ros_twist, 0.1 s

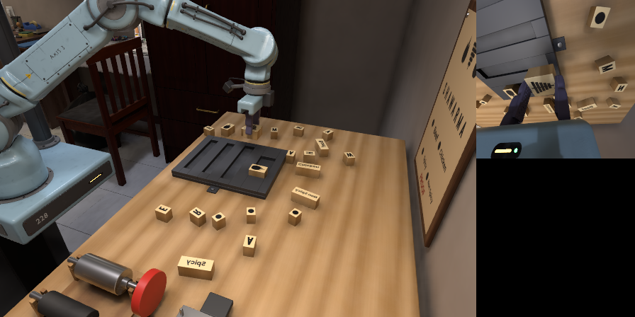R 604 329 82, -1 -5 -100, 4 100 -5, 39. Base. Camera 843 -388 449, -32 78 -54, 93 37 -1

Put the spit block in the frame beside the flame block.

twist: {linear: {x: 0.051, y: -0.131, z: -0.007}, angular: {x: -0.10, y: 0.03, z: 2.01}}
gripper: {position: 0.031}
cmd_vel: {linear: {x: 0.000, y: 0.000}, angular: {z: 0.00}}
